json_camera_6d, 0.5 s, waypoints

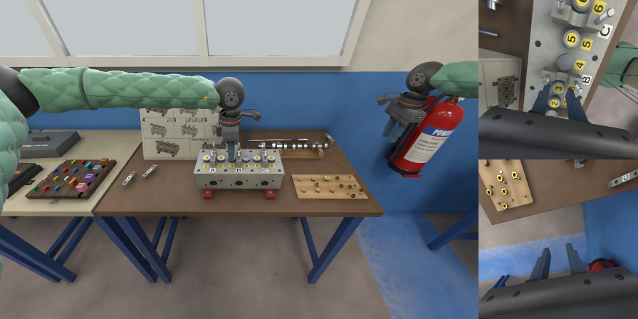R 559 -85 690, 0 77 64, 1 -64 77, 31. L -27 -23 652, 0 77 64, 0 64 -77, 31. Base. Head 0 39. Camera 532, 0 -77 -64
{"right": {"position": [0.559, -0.085, 0.690], "rotation": [-1.000, -0.002, 0.007, 0.006, -0.641, 0.768], "gripper": 0.031}, "left": {"position": [-0.027, -0.023, 0.652], "rotation": [1.000, -0.001, -0.003, -0.002, 0.635, -0.772], "gripper": 0.031}, "base": [0.000, 0.000, 0.000], "head": [0.000, 0.682]}

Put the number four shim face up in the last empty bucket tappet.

{"right": {"position": [0.560, -0.081, 0.692], "rotation": [-1.000, -0.002, 0.007, 0.006, -0.641, 0.768], "gripper": 0.031}, "left": {"position": [0.042, -0.064, 0.615], "rotation": [1.000, 0.000, -0.003, -0.003, 0.636, -0.772], "gripper": 0.031}, "base": [0.000, 0.000, -0.001], "head": [0.000, 0.682]}
